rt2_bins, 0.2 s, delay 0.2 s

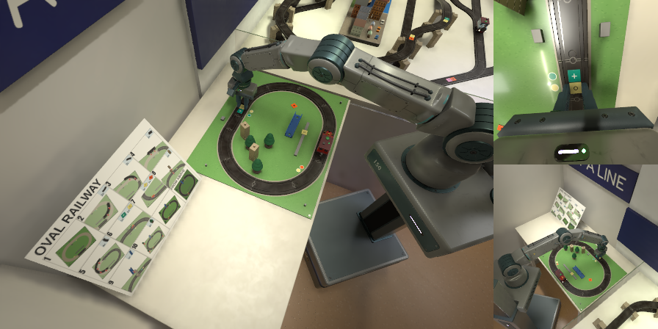R 479 -544 826, -1 0 -100, 77 -64 -1, 22. Base. Camera 689 192 1617, -16 -48 -86, -96 28 2

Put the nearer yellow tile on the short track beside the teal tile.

0 128 128 128 128 128 128 170 128 128 128
